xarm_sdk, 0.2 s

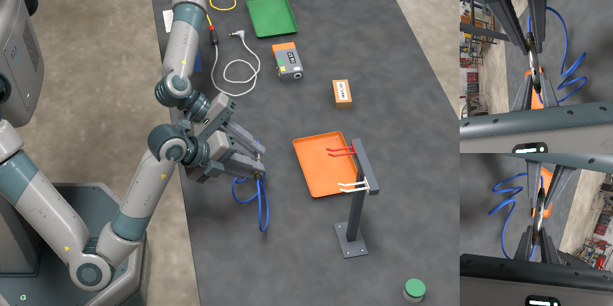R 683 -225 168, 72 22 -66, 64 16 75, 18. L 686 -157 151, 76 -29 -58, -64 -16 -75, 18. Camera 690 -1179 1429, -4 62 -78, 100 2 -4
right.set_servo_cartesian([682.9, -224.9, 167.8, 131.3, -1.3, 105.5])
right.set_gripper_position(117)
left.set_servo_cartesian([685.7, -156.6, 150.9, -127.7, -18.0, -97.7])
left.set_gripper_position(119)

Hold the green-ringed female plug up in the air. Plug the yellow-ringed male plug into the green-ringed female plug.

right.set_servo_cartesian([683.4, -226.7, 168.4, 131.2, -1.4, 105.4])
right.set_gripper_position(0)
left.set_servo_cartesian([684.9, -156.2, 150.7, -127.6, -18.1, -98.0])
left.set_gripper_position(3)
